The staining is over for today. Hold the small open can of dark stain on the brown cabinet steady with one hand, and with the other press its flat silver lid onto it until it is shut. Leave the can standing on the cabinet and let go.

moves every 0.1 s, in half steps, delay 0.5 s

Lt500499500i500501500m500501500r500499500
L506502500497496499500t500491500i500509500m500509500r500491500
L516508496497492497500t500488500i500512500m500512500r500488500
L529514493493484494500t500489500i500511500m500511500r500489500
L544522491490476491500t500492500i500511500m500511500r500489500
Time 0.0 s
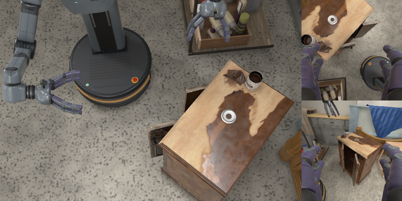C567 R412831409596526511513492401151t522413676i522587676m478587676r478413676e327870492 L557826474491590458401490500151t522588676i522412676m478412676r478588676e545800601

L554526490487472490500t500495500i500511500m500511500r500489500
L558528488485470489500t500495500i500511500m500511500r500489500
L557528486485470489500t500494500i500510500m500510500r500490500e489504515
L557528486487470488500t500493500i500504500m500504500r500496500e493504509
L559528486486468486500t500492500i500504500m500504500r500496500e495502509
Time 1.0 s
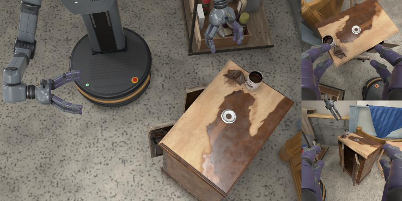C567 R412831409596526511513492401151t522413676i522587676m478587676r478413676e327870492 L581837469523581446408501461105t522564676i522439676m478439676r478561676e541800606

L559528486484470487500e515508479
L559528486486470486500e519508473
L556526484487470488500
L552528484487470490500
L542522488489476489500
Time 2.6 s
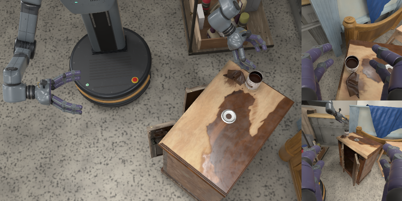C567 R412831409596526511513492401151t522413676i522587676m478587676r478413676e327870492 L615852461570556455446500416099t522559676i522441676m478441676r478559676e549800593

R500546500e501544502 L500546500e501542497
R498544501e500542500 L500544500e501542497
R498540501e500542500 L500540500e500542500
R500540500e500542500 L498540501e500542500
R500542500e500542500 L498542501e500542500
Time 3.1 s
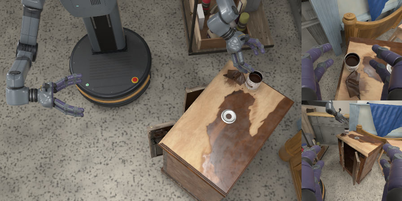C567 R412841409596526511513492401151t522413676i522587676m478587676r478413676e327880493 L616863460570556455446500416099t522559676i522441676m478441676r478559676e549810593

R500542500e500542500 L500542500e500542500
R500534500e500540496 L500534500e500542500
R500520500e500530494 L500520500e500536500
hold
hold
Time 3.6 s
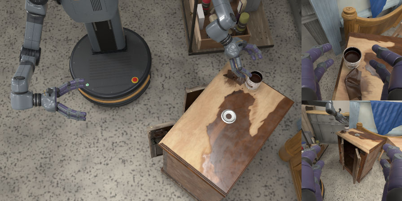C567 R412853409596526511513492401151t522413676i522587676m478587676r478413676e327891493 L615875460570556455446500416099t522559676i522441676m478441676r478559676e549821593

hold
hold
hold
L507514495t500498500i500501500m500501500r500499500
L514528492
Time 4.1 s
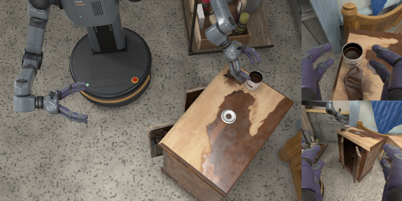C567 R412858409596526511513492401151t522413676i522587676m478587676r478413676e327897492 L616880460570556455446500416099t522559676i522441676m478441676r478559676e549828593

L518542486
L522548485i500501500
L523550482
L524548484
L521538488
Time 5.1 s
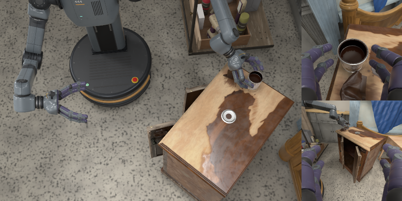C567 R412858409596526511513492401151t522413676i522587676m478587676r478413676e327897492 L623895455570556456446500416096t522557676i522442676m478442676r478558676e554828584

Lt500495499i500508499m500508499r500492499
Lt500489498i500517497m500517497r500483497
Lt500483496i500526493m500528493r500472493
Lt500481496i500527493m500530492r500470492
Lt500483496i500525493
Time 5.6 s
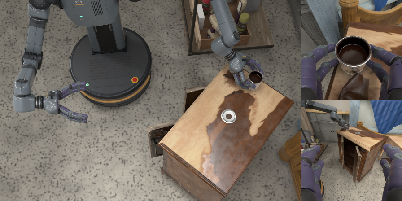C567 R412858409596526511513492401151t522413676i522587676m478587676r478413676e327897492 L624898455570556455446500416067t522544676i522457676m478456676r478545676e554829583

Lt500485497i500523494m500527493r500473494
L498498501t500487497i500521495m500524494r500476495
L497484499i500520495r500477495
L495468498t500488497m500523495
L483456489500508500500t500488498i500519496
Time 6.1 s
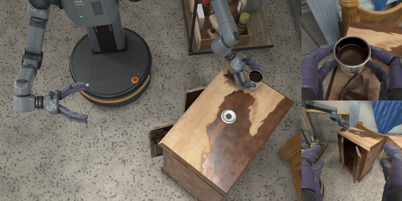C567 R412858409596526511513492401151t522413676i522587676m478587676r478413676e327897492 L624898455570556455446500416059t522540675i522461675m478458676r478542675e554829583

L469454482500516500500
L454468471500524500500
L440486461500530500500
L435496459500532500500e497500508
L434500457498532501500e499502503
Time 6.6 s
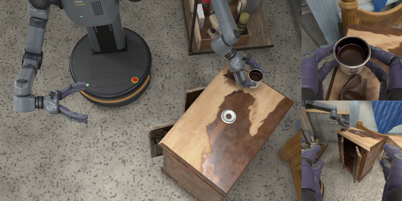C567 R412858409596526511513492401151t522413676i522587676m478587676r478413676e327897492 L622893454569556454444500417059t522540675i522461675m478458676r478542675e554829584

L434500457498534501500r500478496e501498497
L434498457500534500500
L435498459500534500500t500489498
L434498457498534501500
L436500456498534501500
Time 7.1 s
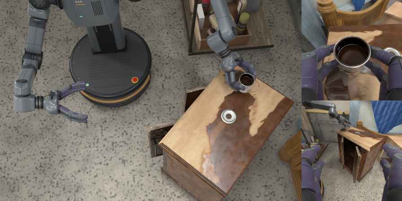C567 R412858409596526511513492401151t522413676i522587676m478587676r478413676e327897492 L608889444556556439426500432059t522540675i522461675m478458676r478543675e553828586

L436500456500534500500
L434500457500534500500e508504477
L434500457498534501500e508512477
L436498456498534501500
L438498458500532500500
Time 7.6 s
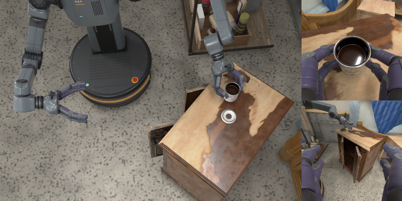C567 R412858409596526511513492401151t522413676i522587676m478587676r478413676e327897493 L587889431532556424408500461059t522540675i522461675m478458676r478543676e554825583

L436498456498532501500
L439502459498532501500
L451512468498526501500
L463522478500518500500
L480528488500510500500
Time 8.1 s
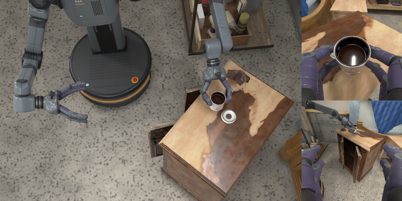C567 R412858409596526511513492401151t522413676i522587676m478587676r478413676e327897493 L569889418507557418400500492059t522540675i522461675m478458676r478543676e557827576

L494530496t500491498i500514497m500517496r500483497
L498528501t500497499i500505499m500506499r500494499
L501524502t500501500i500499500m500499500r500501500
L501512502t500502500i500498500m500498500r500502500
Lt500503500i500497500m500497500r500503500
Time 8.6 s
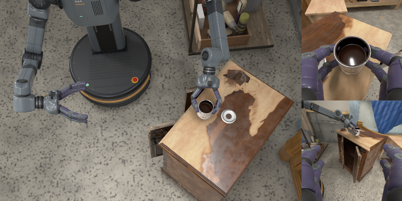C567 R412858409596526511513492401151t522413676i522587676m478587676r478413676e327897493 L557893411490557418401500512059t522540675i522461675m478458676r478543676e558831568

Lt500504500i500496500m500496500r500504500
Lt500513500i500486500m500489500r500512500
Lt500516500i500483500m500486500r500514500
R507502502t500507500i500494500m500494500r500506500 L500496504t500512500i500486500r500511500
R524504501500502500500t500512500i500488500m500488500r500512500 L500486517t500506501r500505500
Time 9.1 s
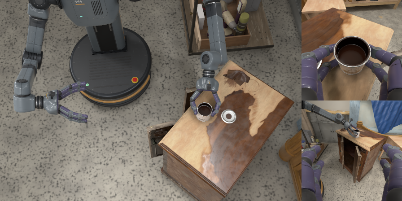C567 R412858409596526511513492401151t522413676i522587676m478587676r478413676e327897493 L557898411489556418401500513065t522543675i522459675m478455676r478545676e559831567

R546508501502504499500t500511500i500489500m500489500r500511500 L504472533
R570512503501506497500t500508500i500489500m500489500r500511500 L506458549
R590514505501508497500t500506500i500489500m500489500r500511500 L510448558e479498568
R601516506501508497500t500505500i500489500m500489500r500511500 L514446559500500500500e479502566
R603518505501508497500t500506500i500489500m500489500r500511500 L530454544500498500500
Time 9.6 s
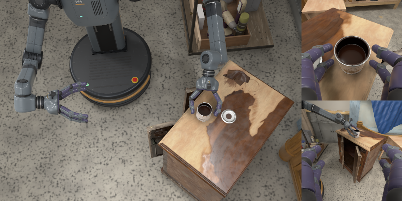C567 R415859409596526510513492401142t522419676i522581676m478581676r478419676e327897493 L557897412490556418401500512098t522559675i522442676m478441676r478559676e558831569

R604518502501510497500t500507500i500496500m500496500r500504500 L558478510500496500500
R604518502502510499500t500508500i500496500m500496500r500504500 L577502476503494501500t500494500i500506500m500505500r500495500
R606520501502510499500t500501500 L583518455503492501500
R605520504501510497500t500503501i500487500m500487500r500513500 L579526450500490500500m500505500r500495500
R603518505501510497500t500502500i500499500m500499500r500501500 L572524454500490500500t500496499i500506500m500507500r500494500
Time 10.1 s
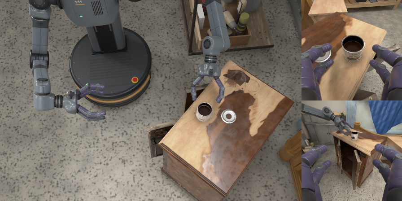C567 R439863410597524505507494400113t522431676i522564676m478564676r478436676e337901493 L561884426491556418401501511100t522560676i522441676m478441676r478559676e554830584

R603516505501510497500t500505500i500495500m500495500r500505500e560506506 L562520461501492497500t500502499i500501500m500501500r500499500
R605518504501510497500t500502499i500505500m500505500r500495500 L546514469499494498500t500499500i500505500m500505500r500494500
R605520504501510497500t500501499 L529510482499494498500t500501500i500498500m500498500r500501500
R603518505501510497500 L514504492
R603516505501510497500
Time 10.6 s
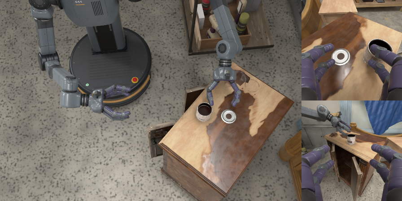C567 R467868410597522498499496400097t522438677i522554676m478554676r478446676e350903493 L582888416496557418400499505087t522554676i522447676m478447676r478554676e558832571

R605518504501510497500 L500500500500500500500
R604520502501510497500
R604518502501510497500
R605516504501510497500e553478492 L498498501
R605518506502510499500e541470479
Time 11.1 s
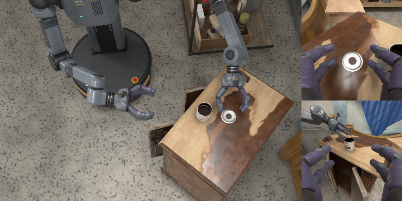C567 R496873411598520491491497400099t522440676i522559676m478559676r478441676e367903493 L590891411499557418400500501087t522554676i522447676m478447676r478553676e559832565

R600520504502510499500e536464471
R594518504501510497500e531458464
R581516503499510498500e527458466
R559510503e523464476
R534506499499504498500e516476487
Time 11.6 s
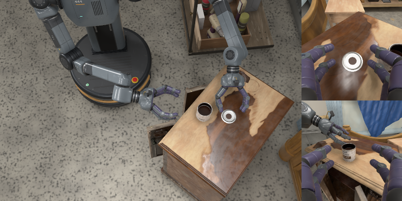C567 R525878412597519484484499401099t522440676i522559676m478559676r478441676e383897491 L590891411499557418400500501088t522554676i522447676m478447676r478553676e559832565

R514502499e509490494
hold
hold
hold
R507514497t500503501i500499500m500499500 L499510492t500498500i500502500m500502500r500498500
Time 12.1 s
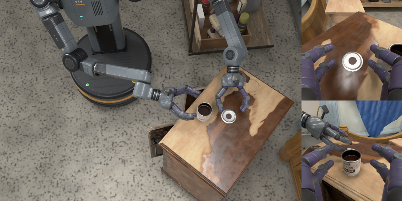C567 R544881412596518478478500403099t522440676i522559676m478559676r478441676e390887483 L590891411499557418400500501088t522554676i522447676m478447676r478553676e559832565

R516528496t500506501i500494500m500494500r500506500e506486489 L498522484t500494500i500509500m500509500r500492500
R525538497t500502500i500498499m500498499r500502499e506476483 L498530477t500497500i500502500m500503500r500498500
R526546494t500504500i500496500m500496500r500505500e514474486 L497532475t500494500i500508500m500508500r500492500
R526546496t500498500i500502500m500502500r500498500e518468485 L495528483t500501500i500498500m500497500r500502500
R527546498t500498500e521464483 L499524492t500496500i500504500m500504500r500496500
R523538498e519462482 L500522500t500489500i500510500m500510500r500490500
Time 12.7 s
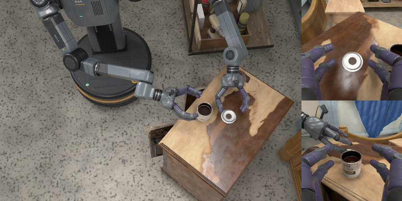C567 R546883412596517478477500403098t522442676i522559676m478559676r478441676e391885482 L589892410499557418400500501086t522553676i522448676m478447676r478552676e559832563

R516530498t500503500i500496500m500496500r500504500e514464482 L500518500
R507516497t500512500i500489500m500489500r500511500 Lt500498500i500504500m500504500r500495500
R503510497i500489500m500489500r500511500 L498514501t500498500i500505499m500508499r500491499
Rt500511500i500488500m500488500r500512500 Li500504499
Rt500501500i500499500m500499500r500501500 Lt500495499i500507499m500511498r500489498
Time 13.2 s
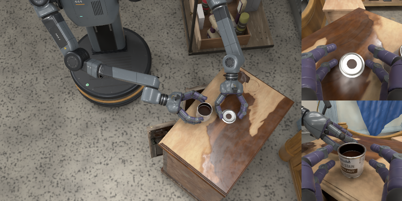C567 R554896411596517478477500403094t522443676i522557676m478557676r478443676e396876478 L589900406499557418400500501074t522548676i522454676m478453676r478547676e560833558

Rt500506499i500491499m500491499r500509499 Lt500496500m500511499r500488499
Rt500513497i500481496m500481496r500519496 Lt500496500i500505500m500511499r500488499
Rt500521495i500469492m500470492r500531492 Lt500496500i500505500m500512499r500487499
Rt500520495i500469492m500470492r500531492 Lt500495499i500506499m500514498r500485498
Ri500470493m500471493 Lt500502500i500494501m500504500r500495500
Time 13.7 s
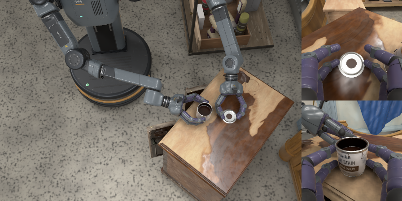C567 R555899411596517477477500403070t522456676i522545676m478545676r478455676e397872476 L589900406499557418400500501054t522538676i522464675m478458676r478542676e560833558

Rr500530493 Lr500496500
Lt500504501m500503501
Lm500504501r500496501
Lr500496500
R502502499
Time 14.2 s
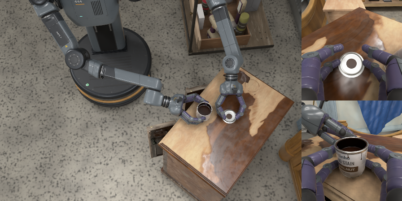C567 R555899411596517477477500403065t522458675i522543675m478542675r478457675e397872476 L589900406499557418400500501040t522532675i522472674m478462675r478538676e560833558

Lm500504500r500495500
hold
Lr500494500
Lm500505499
L498506501r500494499
